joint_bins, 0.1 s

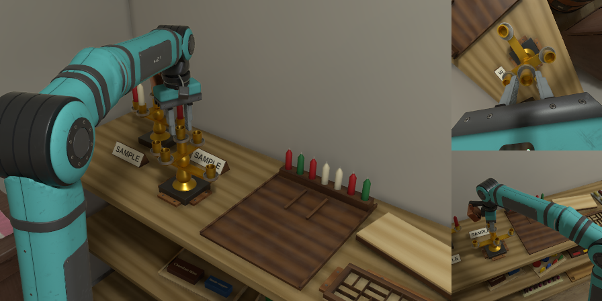R joints -32 4 95 0 80 -43, 604 339 200, 0 0 -100, -97 26 -1, 35. Camera -80 -537 782, 60 62 -51, 71 -70 -2

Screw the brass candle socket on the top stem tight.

128 128 128 128 129 85 82
